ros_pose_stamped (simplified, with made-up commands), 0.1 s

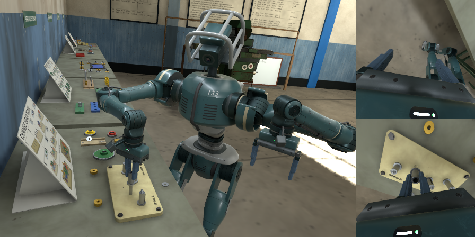R 478 -38 100, 0 0 -100, 6 -100 0, 19. L 272 372 208, -1 0 -100, 0 -100 0, 110. Base. Camera 1049 494 607, -79 -50 -34, -56 82 10
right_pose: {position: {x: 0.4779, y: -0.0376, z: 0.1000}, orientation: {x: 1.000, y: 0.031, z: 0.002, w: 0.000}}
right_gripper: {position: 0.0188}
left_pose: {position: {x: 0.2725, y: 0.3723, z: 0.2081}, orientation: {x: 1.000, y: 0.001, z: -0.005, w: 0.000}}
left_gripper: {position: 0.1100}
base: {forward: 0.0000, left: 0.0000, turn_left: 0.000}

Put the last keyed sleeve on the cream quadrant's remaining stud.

right_pose: {position: {x: 0.4777, y: -0.0378, z: 0.0947}, orientation: {x: 1.000, y: 0.031, z: 0.002, w: 0.000}}
right_gripper: {position: 0.0088}
left_pose: {position: {x: 0.2724, y: 0.3724, z: 0.2081}, orientation: {x: 1.000, y: 0.001, z: -0.005, w: 0.000}}
base: {forward: -0.0001, left: 0.0002, turn_left: 0.000}
